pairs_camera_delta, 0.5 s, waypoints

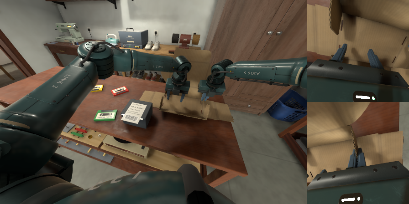R 289 -20 584, 7 54 84, 97 16 -19, 3. L 122 -21 580, 4 61 79, 96 20 -20, 63. Base. Head 17 41. Camera 414, 0 -75 -66

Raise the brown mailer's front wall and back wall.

R: position x=-1 y=+5 z=+4 rotation rx=-0.7 ry=-0.3 rz=-0.4 grip=+1 | L: position x=-14 y=-72 z=-24 rotation rx=+0.0 ry=-18.0 rz=-26.8 grip=-62 | base forward=+0 left=+0 turn_left=+0.0
